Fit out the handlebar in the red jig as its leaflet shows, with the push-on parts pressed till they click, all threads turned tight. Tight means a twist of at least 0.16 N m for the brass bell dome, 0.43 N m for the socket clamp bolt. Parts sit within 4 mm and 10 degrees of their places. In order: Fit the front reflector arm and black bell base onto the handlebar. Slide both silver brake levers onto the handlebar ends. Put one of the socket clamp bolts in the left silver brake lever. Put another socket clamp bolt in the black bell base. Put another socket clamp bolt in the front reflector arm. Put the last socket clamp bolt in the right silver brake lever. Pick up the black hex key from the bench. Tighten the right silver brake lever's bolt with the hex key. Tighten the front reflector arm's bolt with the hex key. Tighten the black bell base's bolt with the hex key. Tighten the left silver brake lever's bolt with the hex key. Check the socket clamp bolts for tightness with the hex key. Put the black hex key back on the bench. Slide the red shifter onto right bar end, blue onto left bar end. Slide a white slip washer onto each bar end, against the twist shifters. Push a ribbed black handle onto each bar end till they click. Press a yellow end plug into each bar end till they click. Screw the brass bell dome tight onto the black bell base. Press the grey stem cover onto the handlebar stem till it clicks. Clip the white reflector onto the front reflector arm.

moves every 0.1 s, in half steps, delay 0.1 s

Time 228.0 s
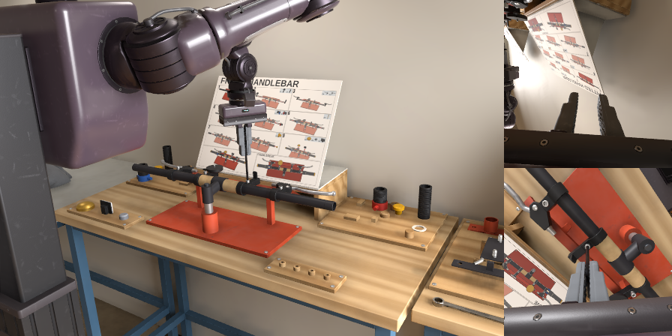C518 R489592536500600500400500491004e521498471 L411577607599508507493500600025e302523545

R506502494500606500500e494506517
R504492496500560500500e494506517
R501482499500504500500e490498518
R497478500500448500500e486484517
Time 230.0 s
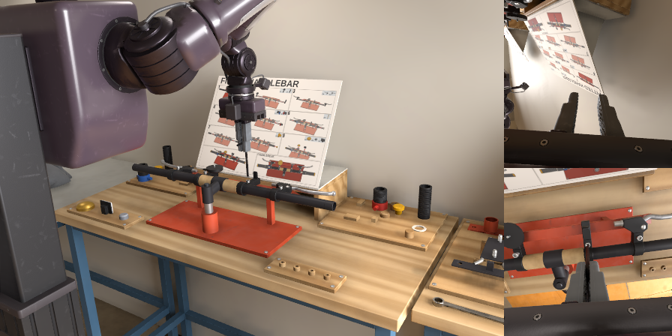C518 R489589533500600500590500457004e516484468 L412577607599508507493500600025e302523545

R503502494500390500500e495512521
R504502496500390500500e497514523
R506502497500398500500
R504502496500438500500
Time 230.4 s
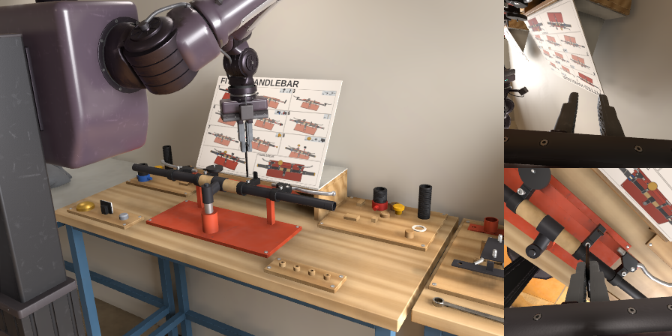C518 R490589533500600500596500529004e517485468 L411577607599508507493500600025e302523545

R500500494500478500500
hold
hold
R500508497
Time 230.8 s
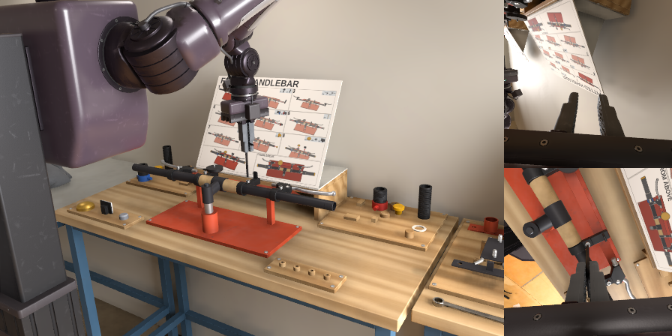C518 R490589533500600500584500555004e516484468 L411577607599508507493500600025e302523545

R500514497
R500518494
R500518494e501528527
hold
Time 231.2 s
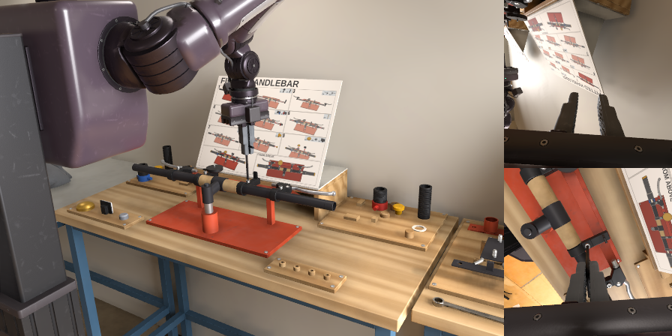C518 R490591533500600500584500555004e517485469 L411577607599508507493500600025e302523545

hold
hold
R497504494500548500500
R494504494500596500500
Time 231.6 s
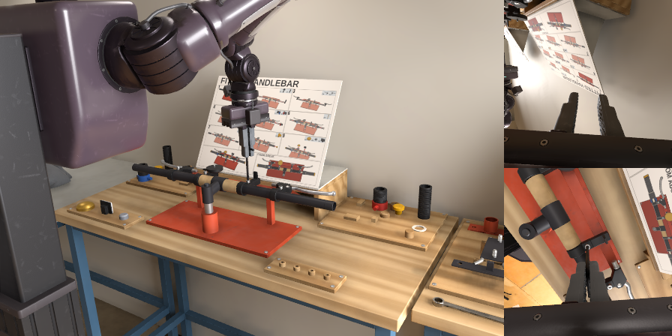C518 R490592533500600500584500555004e517487469 L411577607599508507493500600025e302523545

R493504496501612501500
R492504497501614501500e503532523
R492504497501614501500e500526523
R492504500500614500500
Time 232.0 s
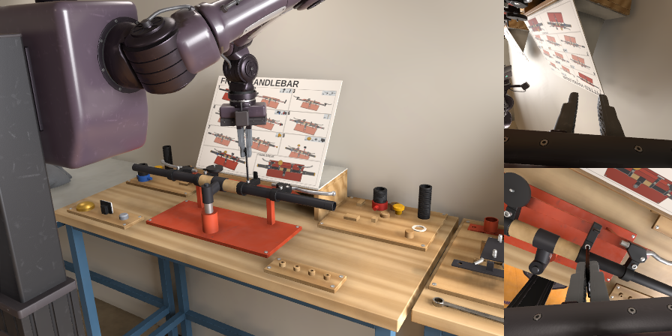C518 R489592533500600500595500469004e520493469 L412577607599508507493500600025e302523545

R493504501499614501500
R494504503501616501500
R496504501501614501500e498524521
R499504501501614501500e490506524
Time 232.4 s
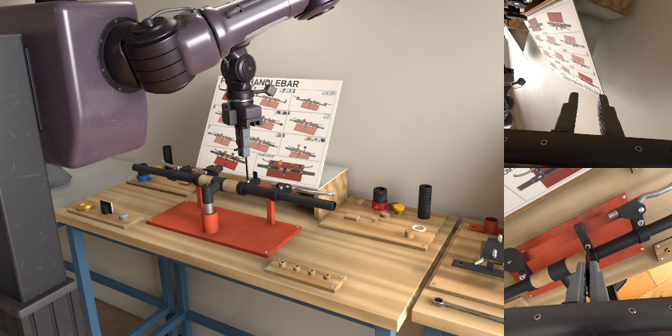C518 R488592534500600500539500408004e522498470 L411577607599508507493500600025e302523545

R499504501500614500500
R500504503500614500500e491514525
R500504503500614500500e488504525
R501504501501614501500
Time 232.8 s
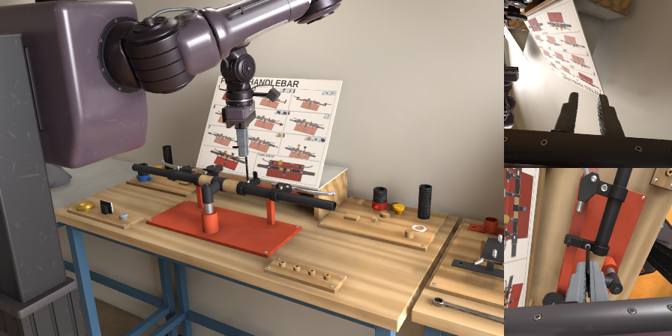C518 R488592535500600500455500411004e521498471 L411577607599508507493500600025e302523545

R503504500501614501500e491508520
R504504499501614501500e488500520
R504504499500614500500
R506502497500606500500e493504518
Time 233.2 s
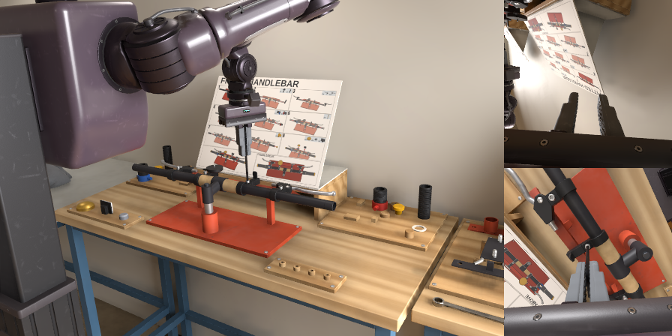C518 R489592536500600500406500466004e521497471 L411577607599508507493500600025e302523545

R504492499501560501500
R501482499500510500500
R501482499500494500500
hold
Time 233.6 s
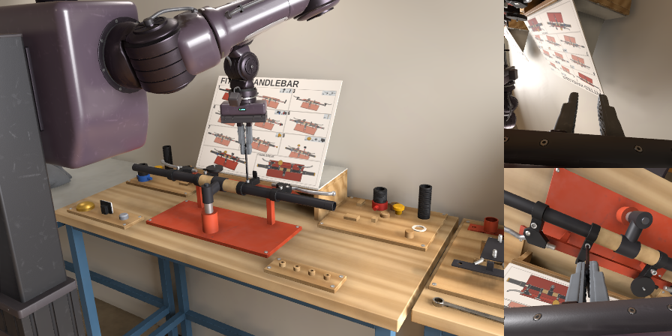C518 R490590537500600500401500510004e521496471 L412577607599508507493500600025e302523545

hold
R499502496
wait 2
R497498494500488500500
R497496494500476500500
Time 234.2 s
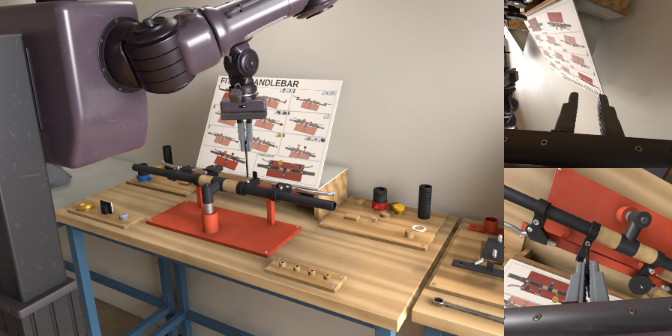C518 R490589537500600500400500506004e521496471 L412577607599508507493500600025e302523545

R497490494500456500500
R497484494500434500500e483480517
R494478494500414500500e480474517
R493476493500398500500e479476518
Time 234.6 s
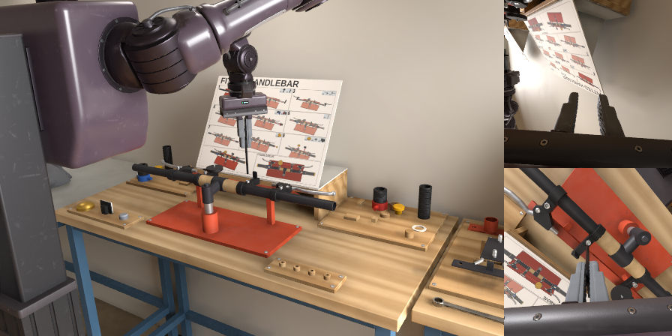C518 R489586537500600500409500459004e519491470 L412577607599508507493500600025e302523545

R486482497500390500500e476478524
R482490501500388500500e473480529
R477496503500388500500e470484535
R476500504500388500500e468484536
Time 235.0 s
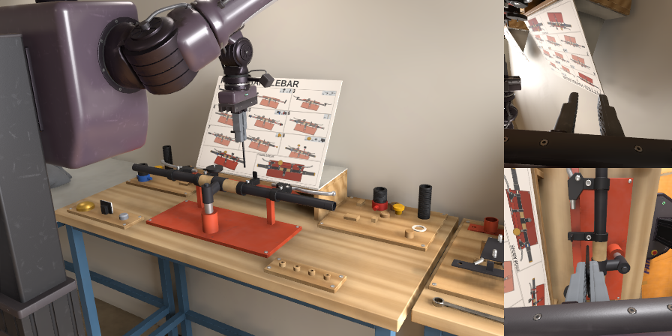C518 R485583537500600500470500405004e515484471 L411577607599508507493500600025e302523545

R476500504500388500500e468486536
R476500504501388501500e467486535
R477500505501388501500e464486535
R479502507501388499500e463488536
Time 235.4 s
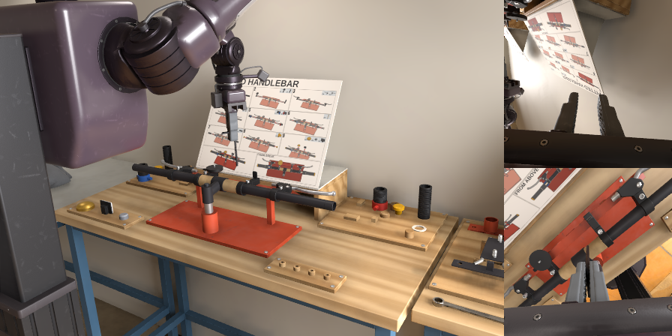C518 R480583540500600500552500415004e509479474 L411577607599508507493500600025e302523545

R479502507500388500500e461488538
R480500508500388500500
R481500510501388501500e476504535
R481500510501388501500e476508535
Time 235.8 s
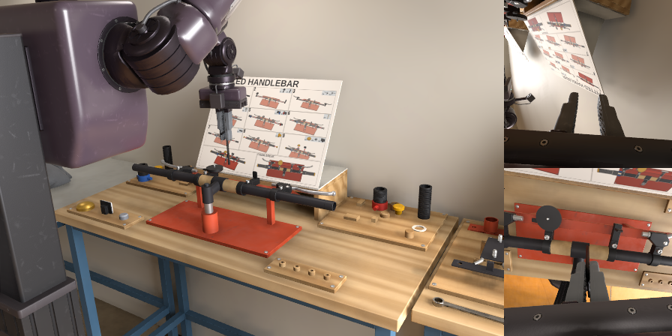C518 R476583543500600500599500484004e503475478 L411577607599508507493500600025e302523545

R481502510500388500500e471508536
R480502511500388500500e473510538
R479500512500390500500
R480500514500394500500e473512538
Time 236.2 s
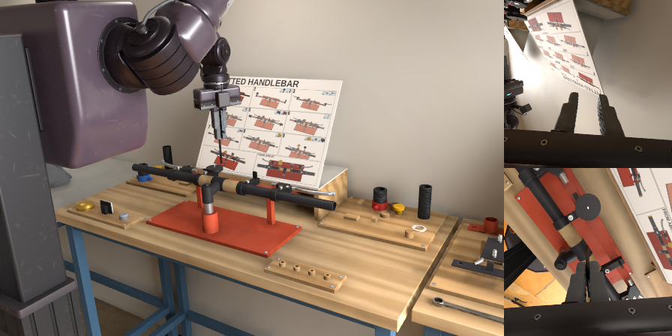C518 R472583546500600500577500564004e497473481 L412577607599508507493500600025e302523545

R484500513500406500500e476514535
R486502508501420501500e473510532
R489502506501436501500e484518530
R491500503500450500500e491524531
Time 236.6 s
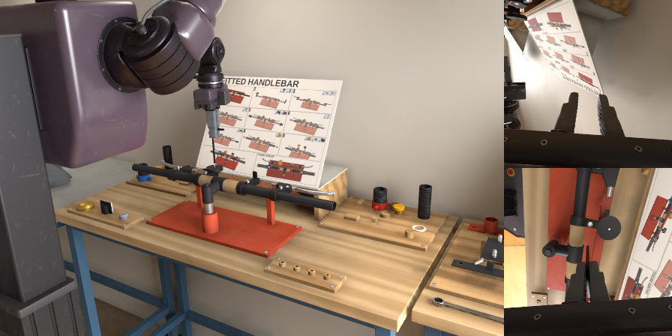C518 R469583549500600500525500597004e494472484 L411577607599508507493500600025e302523545

R494500500500466500500
R496502499500480500500
hold
R499500496500498500500
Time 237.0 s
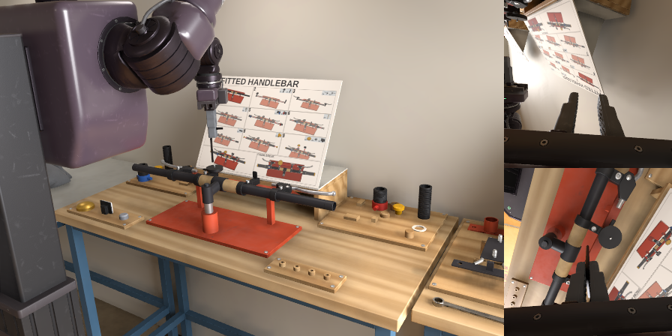C518 R468583550500600500508500600004e493473485 L411577607599508507493500600025e302523545

hold
hold
R492506500
R482510507
R473516512
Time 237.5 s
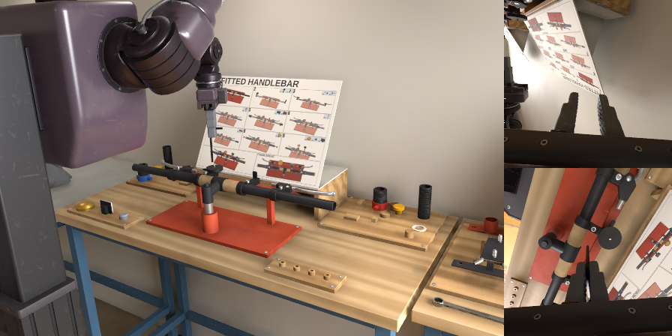C518 R467583551500600500508500600004e493473485 L412577607599508507493500600025e302523545

R470522515
R480522508
R493518501
R500510494
